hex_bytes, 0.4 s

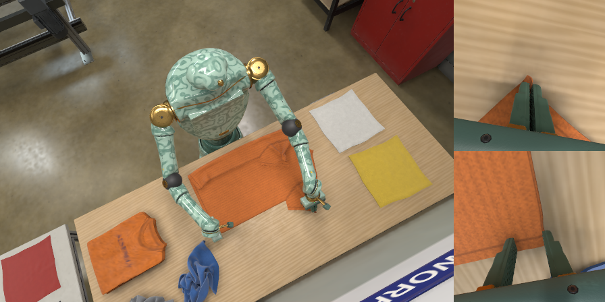R -181 1363 89, -1 100 0, 43 1 -90, 34. L 318 1372 191, 19 91 -36, -90 1 -44, 3. Base. Camera 2189, -9 93 36, 100 9 0

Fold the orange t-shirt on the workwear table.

8027907F57CF804800AFD800800800800800800FFF800800800
